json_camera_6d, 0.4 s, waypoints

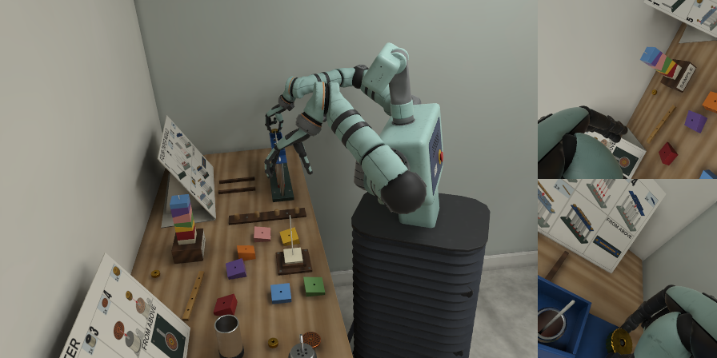R 24 -198 1837, 9 88 47, -94 -8 34, 11, tips 12 24 104, 14 56 105, 6 37 53. L 52 -18 1136, 8 96 27, 99 -6 -10, 81, tips 13 10 103, 18 -89 104, 3 -90 105. Base. Camera 1748, -9 -88 -47
{"right": {"position": [0.024, -0.198, 1.837], "rotation": [-0.337, 0.473, -0.814, -0.937, -0.084, 0.339], "gripper": 0.011, "thumb": [0.012, 0.024, 0.104], "index": [0.014, 0.056, 0.105], "middle": [0.006, 0.037, 0.053]}, "left": {"position": [0.052, -0.018, 1.136], "rotation": [0.081, -0.278, 0.957, 0.993, -0.056, -0.101], "gripper": 0.081, "thumb": [0.013, 0.010, 0.103], "index": [0.018, -0.089, 0.104], "middle": [0.003, -0.090, 0.105]}, "base": [0.000, 0.000, 0.000]}

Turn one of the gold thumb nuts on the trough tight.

{"right": {"position": [0.023, -0.197, 1.836], "rotation": [-0.903, 0.272, -0.332, -0.419, -0.391, 0.819], "gripper": 0.000, "thumb": [0.015, 0.037, 0.100], "index": [0.015, 0.041, 0.100], "middle": [0.006, 0.038, 0.053]}, "left": {"position": [0.052, -0.018, 1.135], "rotation": [0.082, -0.280, 0.957, 0.993, -0.056, -0.101], "gripper": 0.081, "thumb": [0.013, 0.010, 0.103], "index": [0.018, -0.089, 0.104], "middle": [0.003, -0.090, 0.105]}, "base": [0.000, 0.000, 0.000]}
